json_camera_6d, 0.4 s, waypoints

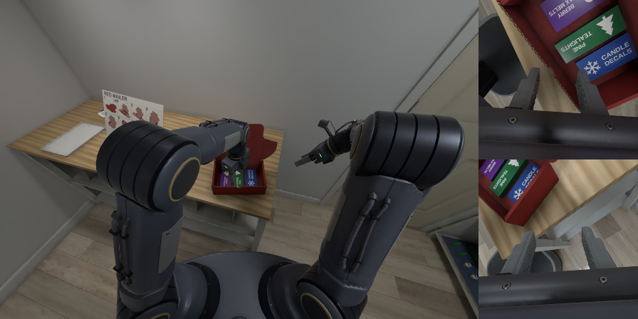R 256 3 657, -52 36 77, 68 -37 64, 55. L -12 62 655, 0 66 75, 61 -59 52, 43. Base. Head 0 49. Camera 668, 0 -66 -75
{"right": {"position": [0.256, 0.003, 0.657], "rotation": [-0.517, -0.855, 0.051, 0.677, -0.372, 0.635], "gripper": 0.055}, "left": {"position": [-0.012, 0.062, 0.655], "rotation": [-0.789, -0.464, 0.403, 0.614, -0.591, 0.523], "gripper": 0.043}, "base": [0.000, 0.000, 0.000], "head": [-0.002, 0.849]}

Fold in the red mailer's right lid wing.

{"right": {"position": [0.246, -0.023, 0.676], "rotation": [-0.554, -0.804, -0.214, 0.469, -0.514, 0.718], "gripper": 0.055}, "left": {"position": [0.007, 0.067, 0.650], "rotation": [-0.933, -0.272, 0.234, 0.359, -0.698, 0.620], "gripper": 0.038}, "base": [0.000, 0.000, 0.000], "head": [-0.002, 0.849]}
